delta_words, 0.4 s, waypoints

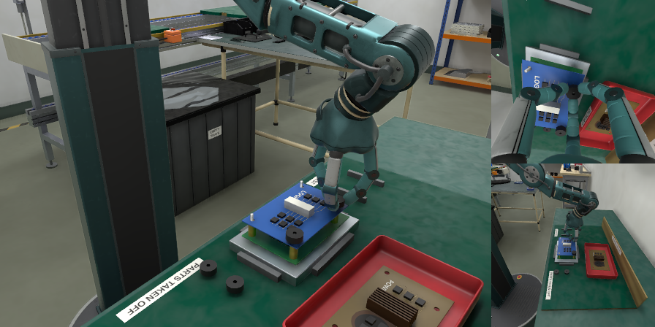R 145 343 554, 0 100 0, 56 0 -83, 19, tips 0 -17 151, 16 9 152, -16 9 151. Base. Camera 428, 0 46 89, 100 0 0

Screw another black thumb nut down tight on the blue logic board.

R left 1 near 1 cw 51 close 15t500509496i489494495m511494495 B500500500
